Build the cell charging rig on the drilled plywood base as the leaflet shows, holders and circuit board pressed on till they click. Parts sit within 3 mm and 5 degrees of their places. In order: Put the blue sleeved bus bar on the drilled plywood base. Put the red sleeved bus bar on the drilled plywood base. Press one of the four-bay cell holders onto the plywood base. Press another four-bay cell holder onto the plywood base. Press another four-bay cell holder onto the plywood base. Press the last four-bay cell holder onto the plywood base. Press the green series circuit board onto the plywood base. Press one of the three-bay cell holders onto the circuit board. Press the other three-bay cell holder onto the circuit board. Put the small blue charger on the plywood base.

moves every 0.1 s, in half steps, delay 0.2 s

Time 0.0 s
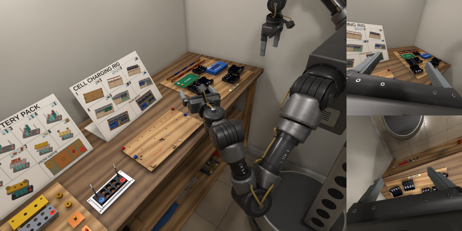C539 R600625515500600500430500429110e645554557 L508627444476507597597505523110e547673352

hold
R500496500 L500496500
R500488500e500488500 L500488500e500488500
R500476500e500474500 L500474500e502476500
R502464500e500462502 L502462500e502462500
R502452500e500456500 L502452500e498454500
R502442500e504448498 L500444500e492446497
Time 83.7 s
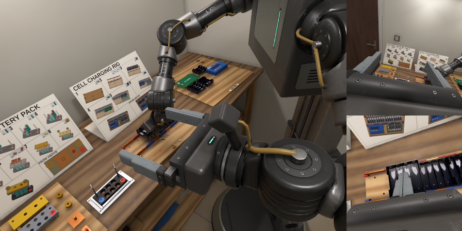C539 R451675442452579539564500577000e490576455 L484563319414507551551505586110e577609282

R500514502e505522508
R500516500e506520506
R500516502e506522504
R502514502e504518506
R502512504e505518508
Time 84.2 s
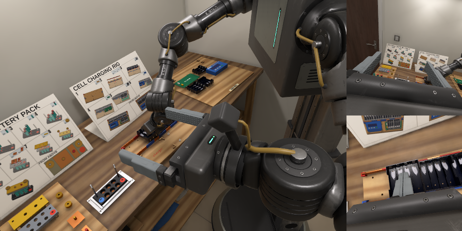C539 R451678442453579539564500577000e491580457 L484563319414507551551505586110e577609282

R502508502
R502504502
hold
hold
hold
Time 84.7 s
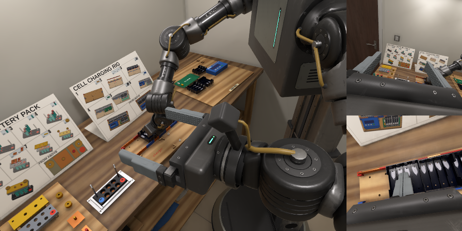C539 R451680442453579539564501577000e492583458 L484563319414507551551505586110e577609282

R500500500
R500502500502500500500
R500504500
R502508500
R500510500e504514506
R500512500e505518510
R500514500e505516508
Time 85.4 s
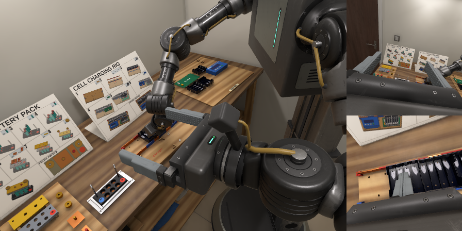C539 R451681442453579540564500577000e492584457 L484563319414507551551505586110e577609282

R500516500
R500518500
R500520500
R500522500
R500522500
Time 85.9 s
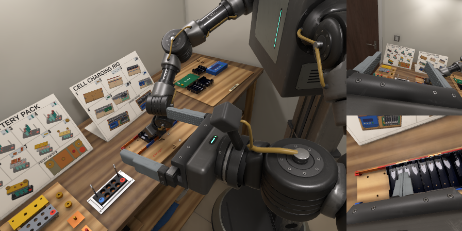C539 R451682442452578540564500577000e493586458 L485563319414507551551505586110e577609282

R498502500
hold
R498502500500500498500
hold
hold
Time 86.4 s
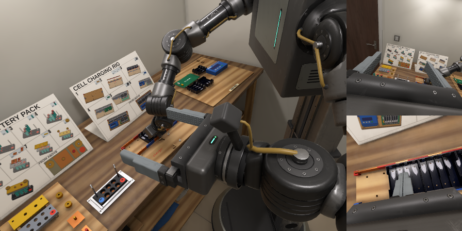C539 R451683442452578540564499577000e493587458 L484563319414507551551505586110e577609282

hold
R500502500498500500510
hold
hold
hold
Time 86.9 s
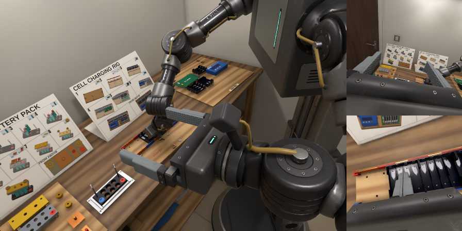C539 R451683442452578540564499577000e493587458 L484563319414507551551505586110e577609282

hold
hold
R500494500
R500480500
R500466500
R500454502
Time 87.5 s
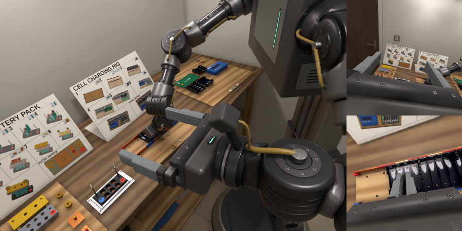C539 R451683442452578540564500577010e493587459 L484563319414507551551505586110e577609282

R500448502
R500448502
R500456500e486460499
R498462502e487460493
R500470500e490464495
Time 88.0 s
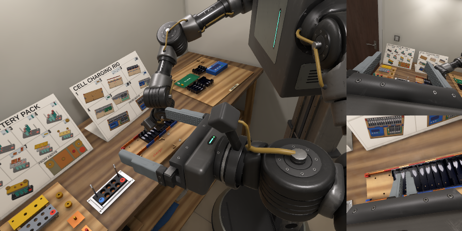C539 R451671442452579539564500577010e488577462 L484563319414507551551505586110e577609282

R500474500e492472499
R500482500e496480494
R500490502
hold
hold
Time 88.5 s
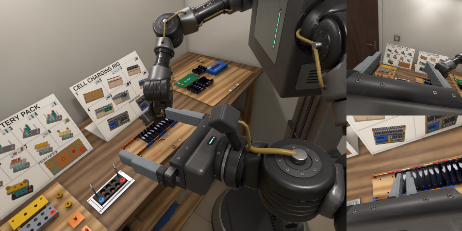C539 R451664442452579539564500577010e487571461 L484563319414507551551505586110e577609282

hold
B500500504
B500500517
R502500498 L502500500 B500500536
L504500496 B500500551
R504498494 B500500556
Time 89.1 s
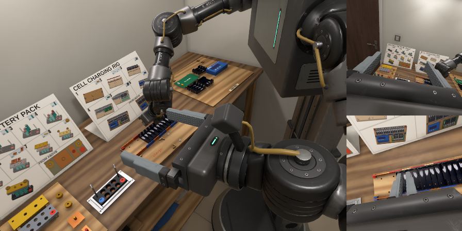C539 R450664438451579538561500579010e485571455 L487563316413507548548505587110e584609281

R502498496 B500500552
B500500542
B500500523
hold
R496502506 L494498506
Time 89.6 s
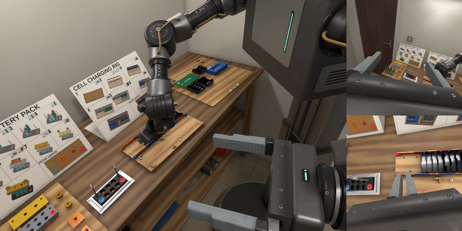C539 R450664411445578529546500589010e480571436 L509563297405507532532505595110e607609281

L496500504
hold
hold
R502498500
hold
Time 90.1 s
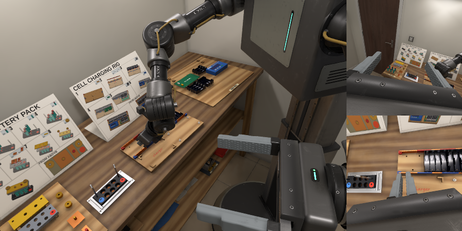C539 R449664411445579528546500589010e480571436 L508563298405507531532505595110e606609281

hold
hold
hold
R500500502
R497500516500506500500e498490498
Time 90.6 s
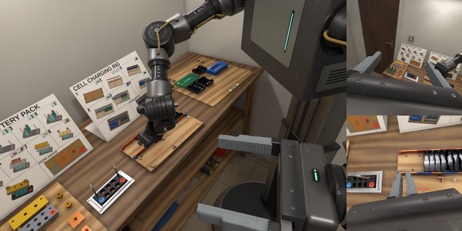C539 R449664411445579528546500589010e480571437 L508563298405507531532505595110e606609281

R494500532500514500500e494486504
R491498551500520500500e489484515
R490500567500524500500e485482521
R492500585500530500500e482482529
R497500596500534500500e479478540
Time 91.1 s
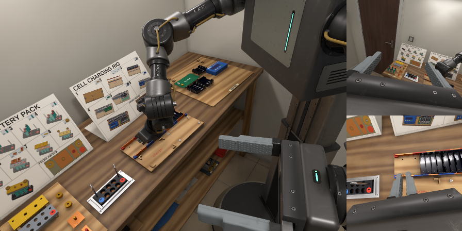C539 R448664419448578534554500584010e478568439 L508563297405507531532505595110e606609281

R499498604500536500500e477484548
R503498606500538500500e479484548
R507500606500538498500e481486547
R511500605500538498500e482490553
R517500603500540498500
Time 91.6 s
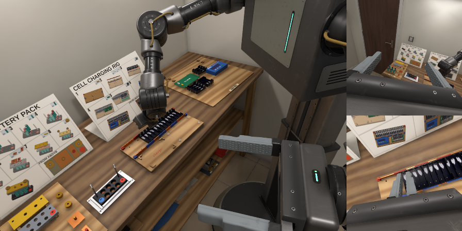C539 R448664441459578546575501566010e474565448 L508563298405507531532505595110e606609281

R521498603502540500500
R525498599500538500500e486494563
R531500596500538500500e490488555
R532500594500540500500e492490561
R536500592500540500500e495496569
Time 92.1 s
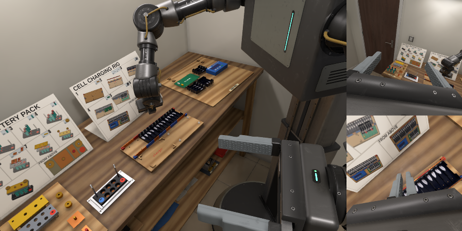C539 R452664466476579557593500538010e470563463 L508563298405507531532505595110e606609281

R540502589500538498500e497502576
R544500587500540498500e499498576
R548500585500540500500
R550500581500540500500
R555500578500540500500
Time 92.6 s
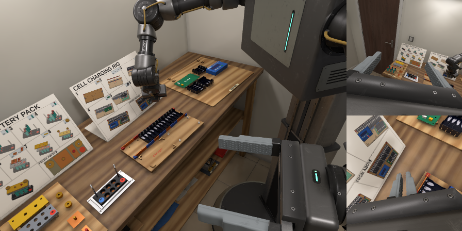C539 R461664489497579561600500504010e468561481 L508563298405507531532505595110e606609282

R559502576500540498500
R563502574500540498500
R565502570500540500500
R569504566500538500500
R574504561500538500500e529502576
